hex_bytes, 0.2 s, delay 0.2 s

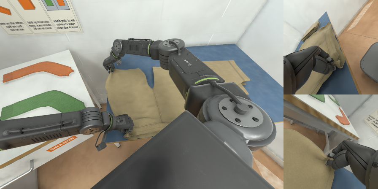R -205 503 541, 0 100 1, -100 0 5, 0, tips 13 30 104, 18 41 105, 2 40 106, -11 39 102, -24 40 91. L -65 510 159, 1 100 1, -93 2 -36, 0, tips 12 -31 105, 18 -43 105, 4 -44 105, -11 -39 102, -23 -40 92. Base. Head -37 54. Camera 527, 0 81 58, 100 0 0

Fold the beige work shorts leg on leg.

7E679F6E080F801801FFB8008008008008008008008008008008008008008008008097DF76F7FF80280FFFF800800800800800800800800800800800800800800800800800800800800
